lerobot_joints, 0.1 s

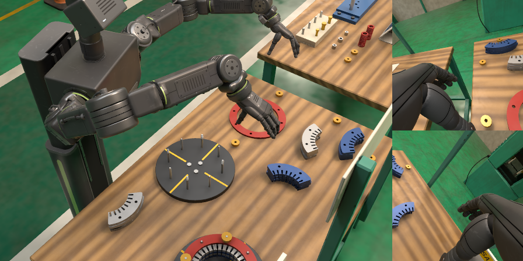R joints 134 23 -116 91 -83 67 -115, 566 -57 337, 0 0 -100, 100 0 0, 81, tips 13 -10 103, 18 89 104, 3 90 105, -11 90 102, -24 88 86. L joints 48 80 -37 82 95 -60 14, 537 495 181, 7 -37 -93, -98 -19 0, 81, tips 13 10 103, 18 -89 104, 3 -90 105, -11 -90 102, -24 -88 86. Torso joints 714. Base. Camera 698 -875 1172, -24 65 -72, 94 34 -1
{"right_j1.pos": 134.3, "right_j2.pos": 22.8, "right_j3.pos": -116.0, "right_j4.pos": 91.0, "right_j5.pos": -83.1, "right_j6.pos": 66.9, "right_j7.pos": -114.7, "right_grip.pos": 100, "right_thumb_x.pos": 12.5, "right_thumb_y.pos": -10.3, "right_thumb_z.pos": 103.3, "right_index_x.pos": 17.8, "right_index_y.pos": 89.0, "right_index_z.pos": 104.3, "right_middle_x.pos": 3.3, "right_middle_y.pos": 89.6, "right_middle_z.pos": 105.3, "right_ring_x.pos": -10.6, "right_ring_y.pos": 89.9, "right_ring_z.pos": 102.2, "right_little_x.pos": -23.7, "right_little_y.pos": 87.8, "right_little_z.pos": 85.8, "left_j1.pos": 48.5, "left_j2.pos": 79.9, "left_j3.pos": -37.3, "left_j4.pos": 81.6, "left_j5.pos": 94.9, "left_j6.pos": -60.2, "left_j7.pos": 13.7, "left_grip.pos": 100, "left_thumb_x.pos": 12.7, "left_thumb_y.pos": 10.3, "left_thumb_z.pos": 103.3, "left_index_x.pos": 17.7, "left_index_y.pos": -89.0, "left_index_z.pos": 104.3, "left_middle_x.pos": 3.4, "left_middle_y.pos": -89.5, "left_middle_z.pos": 105.3, "left_ring_x.pos": -10.6, "left_ring_y.pos": -90.1, "left_ring_z.pos": 102.1, "left_little_x.pos": -23.7, "left_little_y.pos": -87.9, "left_little_z.pos": 85.7, "t1.pos": 713.7, "forward.pos": 0.0, "left.pos": 0.0, "turn_left.pos": 0.0}

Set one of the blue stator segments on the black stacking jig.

{"right_j1.pos": 134.4, "right_j2.pos": 22.8, "right_j3.pos": -115.9, "right_j4.pos": 91.1, "right_j5.pos": -83.1, "right_j6.pos": 67.0, "right_j7.pos": -114.7, "right_grip.pos": 100, "right_thumb_x.pos": 12.5, "right_thumb_y.pos": -10.3, "right_thumb_z.pos": 103.3, "right_index_x.pos": 17.8, "right_index_y.pos": 89.0, "right_index_z.pos": 104.3, "right_middle_x.pos": 3.3, "right_middle_y.pos": 89.6, "right_middle_z.pos": 105.3, "right_ring_x.pos": -10.6, "right_ring_y.pos": 89.9, "right_ring_z.pos": 102.2, "right_little_x.pos": -23.7, "right_little_y.pos": 87.8, "right_little_z.pos": 85.8, "left_j1.pos": 63.6, "left_j2.pos": 67.0, "left_j3.pos": -54.2, "left_j4.pos": 71.7, "left_j5.pos": 89.4, "left_j6.pos": -59.5, "left_j7.pos": 6.8, "left_grip.pos": 100, "left_thumb_x.pos": 12.7, "left_thumb_y.pos": 10.3, "left_thumb_z.pos": 103.3, "left_index_x.pos": 17.7, "left_index_y.pos": -89.0, "left_index_z.pos": 104.3, "left_middle_x.pos": 3.4, "left_middle_y.pos": -89.5, "left_middle_z.pos": 105.3, "left_ring_x.pos": -10.6, "left_ring_y.pos": -90.1, "left_ring_z.pos": 102.1, "left_little_x.pos": -23.7, "left_little_y.pos": -87.9, "left_little_z.pos": 85.7, "t1.pos": 713.5, "forward.pos": 0.0, "left.pos": 0.0, "turn_left.pos": 0.0}
